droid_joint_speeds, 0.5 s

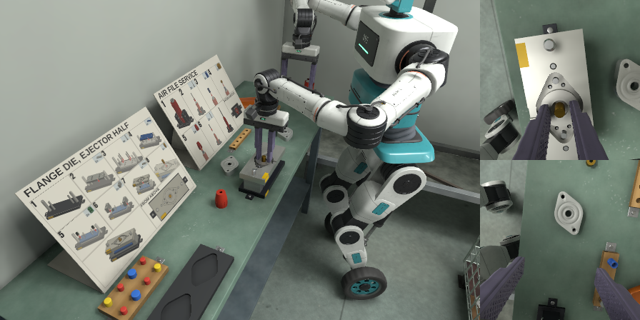R joints 107 33 -96 122 -76 86 23, 341 -99 178, 0 -1 -100, 90 -43 0, 95. L joints 75 46 -76 97 80 -95 -66, 483 236 87, 0 0 -100, 91 -42 0, 27. Torso joints 354. Base. Camera 552 1095 706, 1 -80 -59, -100 -1 -1

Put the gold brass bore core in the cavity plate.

[0.00, 0.00, 0.00, 0.00, 0.00, 0.00, 0.00, 0.26, 0.17, 0.03, 0.12, 0.09, 0.16, -0.23, 0.07, 0.47, 0.000, 0.000, 0.000, 0.000]
